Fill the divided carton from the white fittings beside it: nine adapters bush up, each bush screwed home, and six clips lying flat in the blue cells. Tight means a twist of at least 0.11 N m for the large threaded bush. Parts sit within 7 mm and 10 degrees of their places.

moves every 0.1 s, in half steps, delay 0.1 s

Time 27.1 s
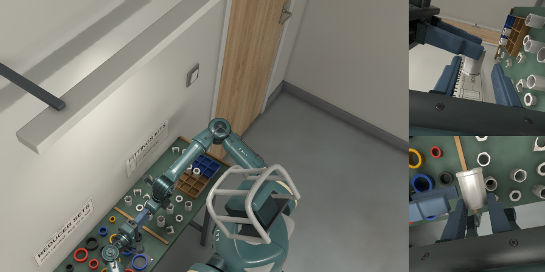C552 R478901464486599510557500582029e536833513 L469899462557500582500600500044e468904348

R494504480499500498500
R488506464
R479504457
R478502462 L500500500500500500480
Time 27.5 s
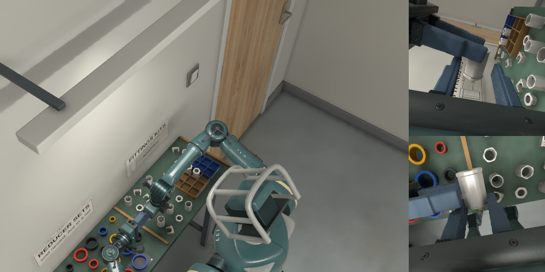C552 R475902458487599509557499582029e531834509 L469899462557500582500600500044e468904348

R487500480
R497500495498500501500
hold
hold
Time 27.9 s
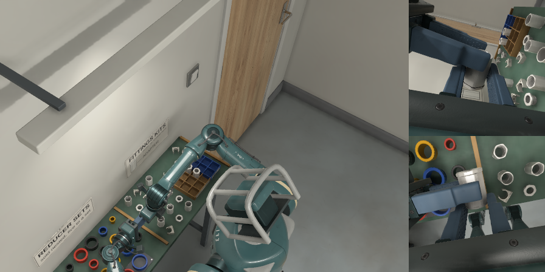C552 R474902456487599509557500582029e529834507 L469899462557500582500600500029e468904348

hold
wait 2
R500500500499500498513
hold
hold
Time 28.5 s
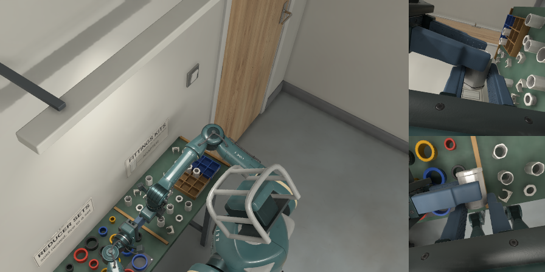C552 R474902455488599509557500582039e529834507 L469899462557500582500600500029e468904348

hold
R500486500
R500460500
R495444503498500496500
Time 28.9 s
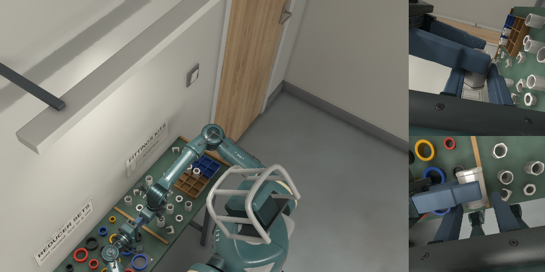C552 R474900455488599509557500582042e530833507 L469899462557500582500600500029e468904348

R487440509493500490500
R480456513488500486500 L500500500511500517500
R477478517487500484500 L502502499530500543500
R485496510491498487500 L500500500543500561500
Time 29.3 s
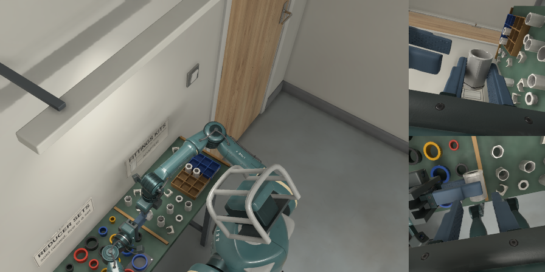C552 R470889458496600502557501582042e529831506 L469899462557500582491599506029e469905348

R493500504496500493500 L500500500548502565500
L500500500547502568500
L500500500547500568500
L500500500547500568500
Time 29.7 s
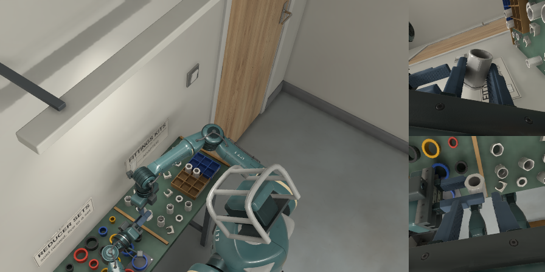C552 R469889458501600499557500582042e528832505 L469899462557500582445575538029e473909350

L500500500547500568500
L500500500547500568500
L501500502547502568500
L500500500537502553500
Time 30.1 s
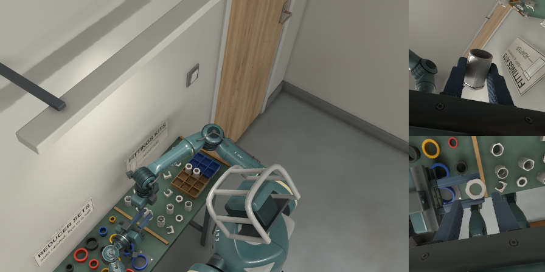C552 R469889458500600500557500582042e528832505 L469899462557500582420521556029e476912353

L500500500518500525500
hold
hold
R500504500500510500500
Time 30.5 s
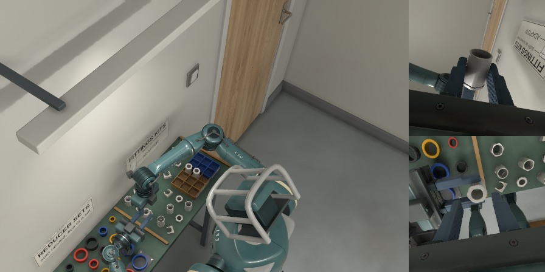C552 R469889458500600500557500582042e528832505 L469899462557500582418500557029e477912353

R500506500501520502500
R500508500501528502500
R498508501500532500500
R498510501498534501500
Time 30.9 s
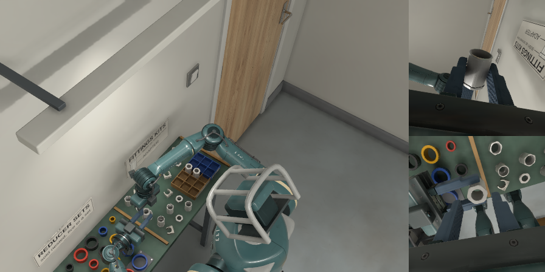C552 R469890459500600500569500572042e528832505 L469899462557500582418500557029e477912353

R500512500499534503500
R501510502501534502500
R501510502501532502500e503494501
R500520500499524503500e500498500
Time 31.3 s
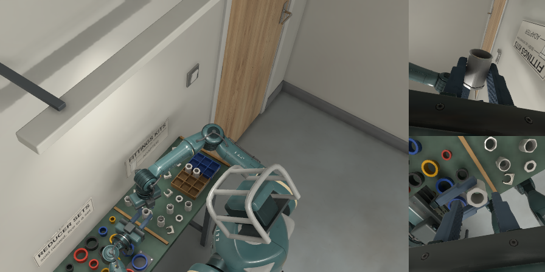C552 R469892459499600500586501552042e529832505 L469899462557500582418500557029e477912353

R500528500500514500483
R500520500500506500500
R500504500
R500498500
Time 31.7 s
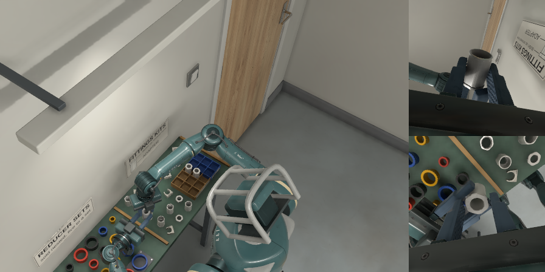C552 R469897459498600500590502543031e529833506 L469899462557500582418500557029e477912353

hold
hold
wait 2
L500500500500500500515
hold
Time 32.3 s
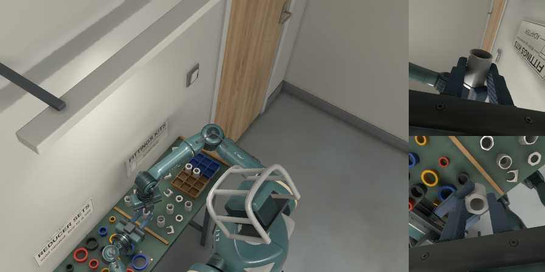C552 R469896459498600500590502543030e528833506 L469899462557500582418500557030e477912353

hold
hold
R509498513
R525496534
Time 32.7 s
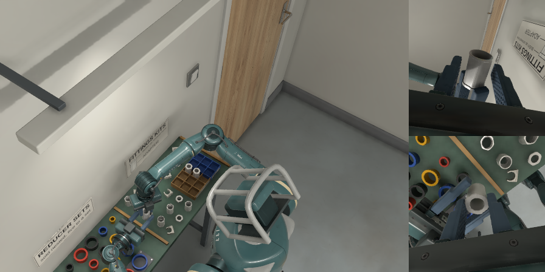C552 R469896459498600500590502544030e529833506 L469899462557500582418500557044e477912353

R541500555
R557508569499500498500
R564518575
R568524573
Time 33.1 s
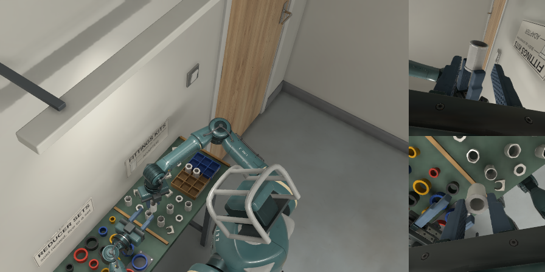C552 R479897472498600500590502543030e542834519 L469899462557500582418500557044e477912353

R569526570
R567528571e578508545
R567528571501500497500
R567526571
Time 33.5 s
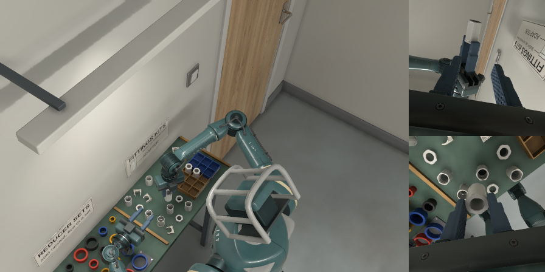C552 R494903487498600499590502543030e560836529 L469899462557500582418500557044e477912353

R569528570
R570528572
R569526570
R566526569501500497500
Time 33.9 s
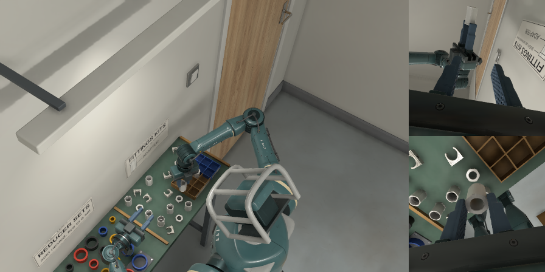C552 R509909503499600500590501544030e579841535 L469899462557500582418500557044e477912353

R567526571e582516504
R570528572e580512498
R564524566
R554520555 L500500500
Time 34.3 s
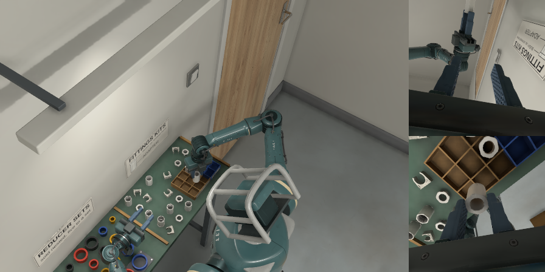C552 R524915518500600500590500544030e598844535 L469899462557500582418500557044e477912353

R536514538
R516506517
hold
R497500499499500498500
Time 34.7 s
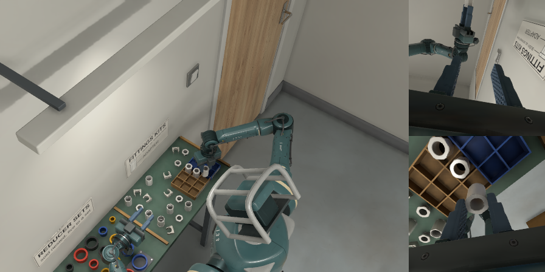C552 R530917525500600500590500544030e603846534 L469899462557500582418500557044e477912353

hold
R500500500
R500508500
R500522500
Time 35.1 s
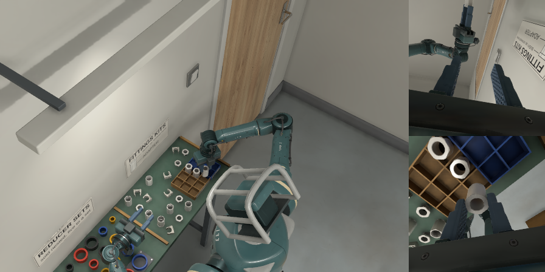C552 R530917525500600499590500544030e603846534 L469899462557500582418500557044e477912353

R500538500503500501500
R499550503
R500552500
R500544500
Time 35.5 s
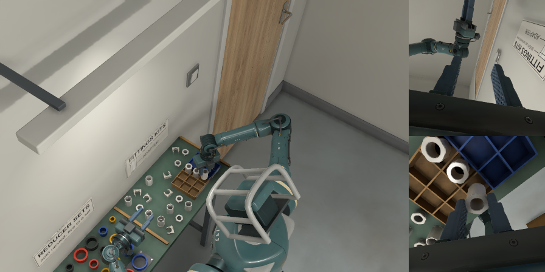C552 R530926525500600501590500544030e601849534 L469899462557500582418500557044e477912353

R498530501501502502500
R500518500
R501508502500500500510
R500500500500500500509
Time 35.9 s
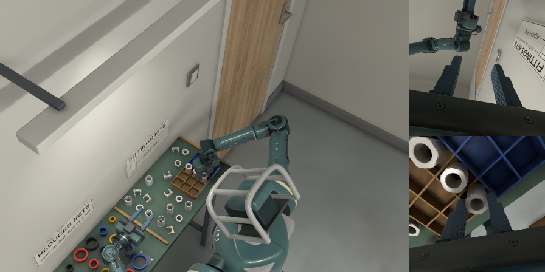C552 R530932525499600501590500543030e600850535 L469899462557500582418500557044e477912353

R500500500
hold
hold
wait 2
R494472492500498500500 L488500481
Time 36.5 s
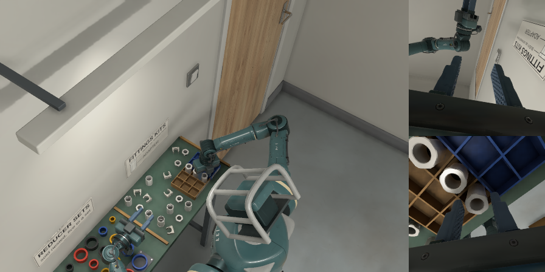C552 R530932525499600501590500543039e600850535 L469899462557500582418500557044e477912353

R483448480500496500500 L473500462
R459460452500492500500e460480505 L463500447
R437488427499486498500e418484507 L459502440
R427500417499484498500e400492503 L460502446
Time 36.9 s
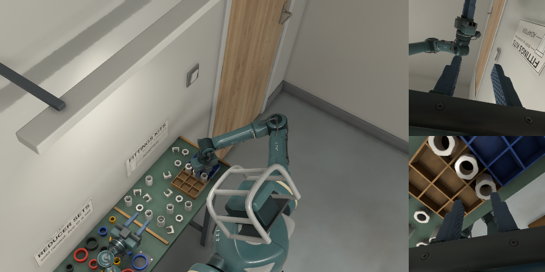C552 R523925518499600501588500547039e590847535 L463899453557501582418500557044e476910347

R427504414500484500500e395498494 L469500458
R427504414500484500500 L485498476
R427502414498484501500 L496500493
R428502416498486501500
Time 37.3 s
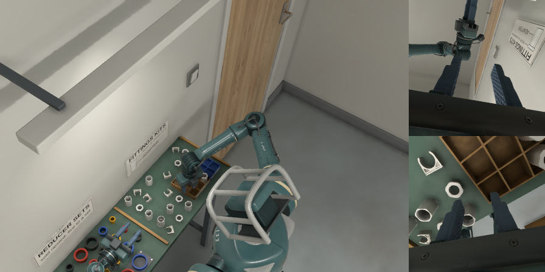C552 R507925499500600501582499558039e567847533 L458899445557500582418500557044e475909343

R428504416500486500500 L500500500
R426502415500484500500 L500500500502500499500
R429504417498484501500e408506449
R438502426498486501500
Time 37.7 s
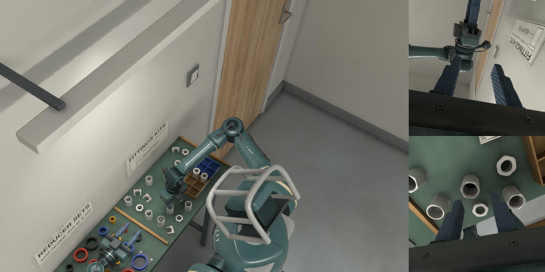C552 R492926480501600500575499567039e545849523 L458899445557500582418500557044e476909344

R450502440500490500500
R472502465500494500500
R490500489
hold
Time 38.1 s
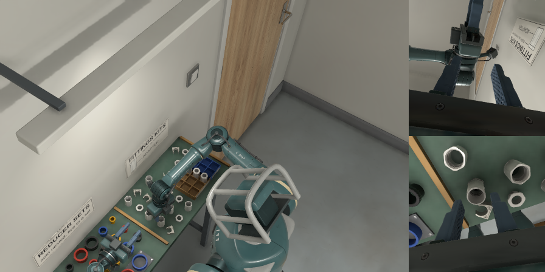C552 R483927470501600500570499571039e537850517 L458899445557500582418500557044e476909344

hold
hold
hold
R501514502500502500500
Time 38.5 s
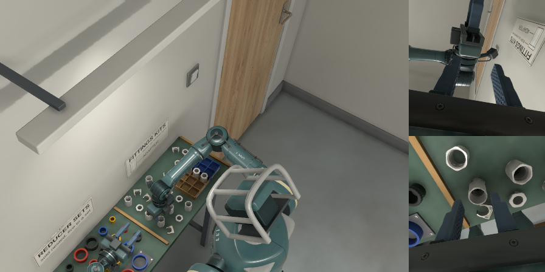C552 R483927470500600500570500571039e537850517 L458899445557500582418500557044e476909344

R501528502501506502500
R503536501501508502500
R502532499498506501485
R500518500
